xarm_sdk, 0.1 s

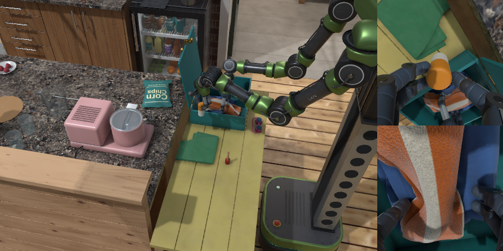R 550 -211 48, 0 1 -100, -11 -99 -1, 84, tips 0 -51 145, 12 50 146, -12 50 146. L 654 -12 214, 0 0 -100, 74 -67 0, 24, tips 0 21 145, 12 -21 147, -12 -19 146. Base. Camera 441 1347 1472, 14 -68 -72, -98 -20 -1
right.set_servo_cartesian([550.3, -211.0, 48.2, -179.7, 0.0, -6.5])
right.set_gripper_position(568)
right.move_thumb(0.0, -51.0, 145.2)
right.move_index(11.5, 50.3, 146.2)
right.move_middle(-11.5, 50.3, 146.1)
left.set_servo_cartesian([653.8, -12.2, 214.3, 179.8, 0.2, 47.9])
left.set_gripper_position(164)
left.move_thumb(0.0, 21.1, 145.2)
left.move_index(11.5, -21.3, 146.8)
left.move_middle(-11.5, -19.3, 146.1)
base.move(0.0, 0.0, 0.0)

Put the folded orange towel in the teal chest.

right.set_servo_cartesian([550.4, -210.8, 59.8, -179.7, -1.5, -6.0])
right.set_gripper_position(567)
right.move_thumb(0.0, -50.7, 145.3)
right.move_index(11.5, 51.2, 146.1)
right.move_middle(-11.5, 51.1, 146.1)
left.set_servo_cartesian([653.7, -12.1, 214.4, 179.8, 0.2, 47.9])
left.set_gripper_position(60)
left.move_thumb(0.0, 11.0, 142.2)
left.move_index(11.5, -12.0, 144.4)
left.move_middle(-11.5, -11.9, 144.0)
base.move(0.0, -0.1, 0.0)
